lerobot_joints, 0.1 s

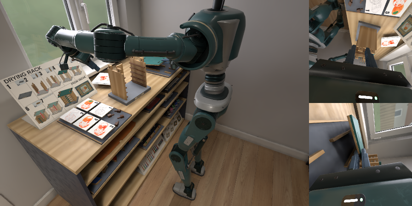R joints -20 44 -14 108 113 23 17, 462 -343 85, 99 -1 -16, 16 0 99, 8. L joints 119 63 -125 78 -40 84 89, 475 342 308, -8 -57 -82, 99 -14 0, 28. Torso joints 478. Base. Camera -155 846 654, 41 -69 -60, -87 -50 -2
{"right_j1.pos": -20.5, "right_j2.pos": 43.9, "right_j3.pos": -13.6, "right_j4.pos": 107.7, "right_j5.pos": 112.6, "right_j6.pos": 23.3, "right_j7.pos": 17.2, "right_grip.pos": 8, "left_j1.pos": 119.1, "left_j2.pos": 62.5, "left_j3.pos": -124.6, "left_j4.pos": 77.8, "left_j5.pos": -40.3, "left_j6.pos": 84.1, "left_j7.pos": 89.3, "left_grip.pos": 26, "t1.pos": 478.4, "forward.pos": 0.0, "left.pos": 0.0, "turn_left.pos": 0.0}

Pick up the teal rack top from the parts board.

{"right_j1.pos": -21.9, "right_j2.pos": 42.4, "right_j3.pos": -10.3, "right_j4.pos": 109.8, "right_j5.pos": 104.3, "right_j6.pos": 22.0, "right_j7.pos": 23.2, "right_grip.pos": 0, "left_j1.pos": 119.1, "left_j2.pos": 62.6, "left_j3.pos": -124.6, "left_j4.pos": 77.8, "left_j5.pos": -40.3, "left_j6.pos": 84.1, "left_j7.pos": 89.3, "left_grip.pos": 26, "t1.pos": 478.5, "forward.pos": -0.2, "left.pos": 0.2, "turn_left.pos": 0.0}
